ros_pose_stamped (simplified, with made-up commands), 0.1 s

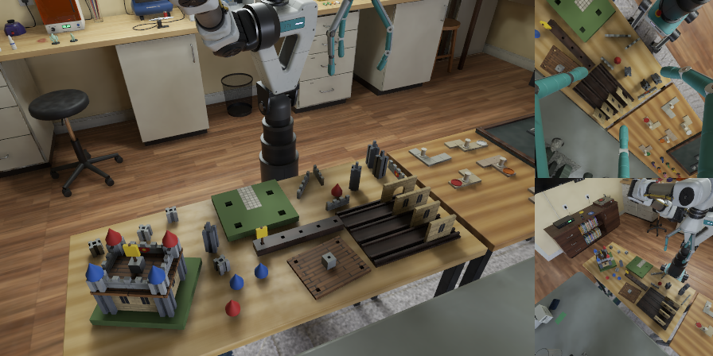R 435 -67 389, 0 0 -100, -16 99 0, 119, tips 0 -66 200, 58 33 200, -58 33 200. Base. Camera 1082 -665 720, -69 38 -61, 51 86 -4
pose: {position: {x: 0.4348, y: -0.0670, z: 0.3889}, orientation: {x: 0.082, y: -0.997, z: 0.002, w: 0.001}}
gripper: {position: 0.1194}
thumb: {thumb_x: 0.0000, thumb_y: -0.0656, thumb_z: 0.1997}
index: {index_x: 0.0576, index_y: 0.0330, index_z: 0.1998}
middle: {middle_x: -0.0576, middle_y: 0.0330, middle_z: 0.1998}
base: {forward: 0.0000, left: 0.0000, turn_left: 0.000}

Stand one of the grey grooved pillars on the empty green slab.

pose: {position: {x: 0.4424, y: -0.0527, z: 0.3601}, orientation: {x: 0.121, y: -0.993, z: 0.002, w: 0.001}}
gripper: {position: 0.1007}
thumb: {thumb_x: 0.0000, thumb_y: -0.0546, thumb_z: 0.1998}
index: {index_x: 0.0476, index_y: 0.0280, index_z: 0.1998}
middle: {middle_x: -0.0476, middle_y: 0.0280, middle_z: 0.1998}
